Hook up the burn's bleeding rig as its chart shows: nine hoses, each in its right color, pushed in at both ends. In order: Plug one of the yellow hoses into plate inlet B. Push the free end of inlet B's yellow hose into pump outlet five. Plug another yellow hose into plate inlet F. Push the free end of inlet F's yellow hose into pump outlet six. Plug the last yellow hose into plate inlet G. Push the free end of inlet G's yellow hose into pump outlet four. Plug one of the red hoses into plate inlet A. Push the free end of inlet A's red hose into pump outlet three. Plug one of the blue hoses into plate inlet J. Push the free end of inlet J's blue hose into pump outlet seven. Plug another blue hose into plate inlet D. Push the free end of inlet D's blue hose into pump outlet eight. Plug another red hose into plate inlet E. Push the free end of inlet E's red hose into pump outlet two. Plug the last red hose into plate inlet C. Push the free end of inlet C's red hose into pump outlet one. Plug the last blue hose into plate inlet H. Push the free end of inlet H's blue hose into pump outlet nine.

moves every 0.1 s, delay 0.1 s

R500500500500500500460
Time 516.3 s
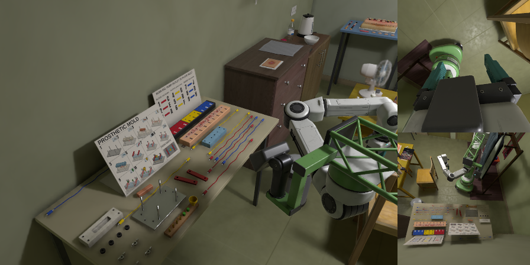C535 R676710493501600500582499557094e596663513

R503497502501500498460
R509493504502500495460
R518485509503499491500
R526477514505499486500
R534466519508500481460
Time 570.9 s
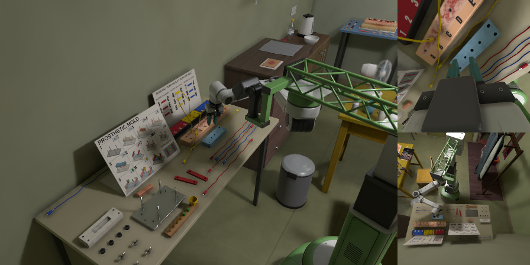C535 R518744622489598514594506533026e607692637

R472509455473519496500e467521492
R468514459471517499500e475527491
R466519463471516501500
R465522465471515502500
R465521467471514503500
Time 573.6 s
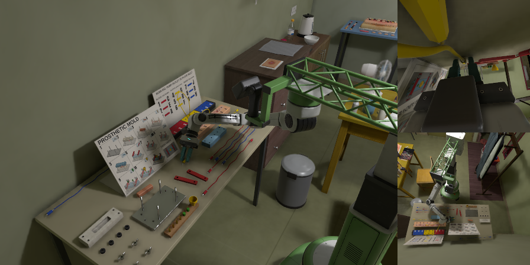C535 R480769570473564428594500465023e582734618

hold
hold
hold
hold
R500501500
hold
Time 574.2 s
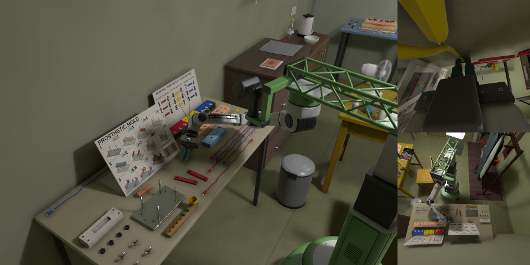C535 R480769570473564428594500466011e581734618

hold
R500497500501500500500
R500493500503500499500e498490505
R500487501507499498500
R501483502511498497500
R501479503517497496500
R501476503523497495500
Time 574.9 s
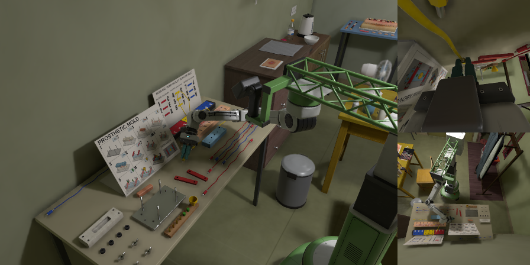C535 R480765571476571434594501467011e579728621

R501476503528496494500
R501477502531495493500e466445500
R501478502532495492500e463444493
R501478502532496492500e462449485
R502479501532496492500e463453479
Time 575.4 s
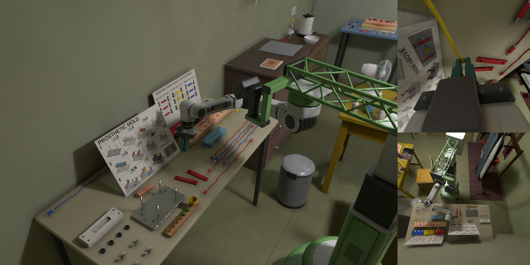C535 R481753572490597478597504476011e564701622

R503481502532495493500
R506482506530494494500
R511483511527492495500e482462481
R520486519524490496500e496458491
R527488528521489498500e510467504
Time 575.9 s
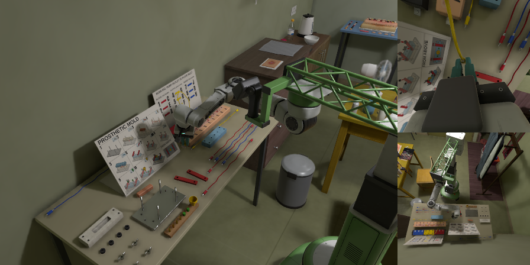C535 R484743575501594534599503489011e549679611

R534491537516487499500e526479519
R539492543513485499500e540482529
R539494548510485500500e549483531
R535495551508485500500e555486530
R529497555506485500500e562494530
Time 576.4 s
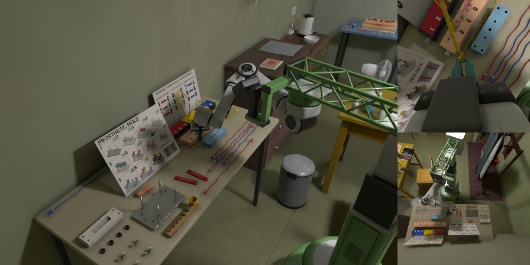C535 R502738596490580559599501515011e565666621

R523499558504486500500
R517501562503486500500
R511502563502486501500e563498515
R506504563500488501500e553500509
R501505561500490500500e541505506
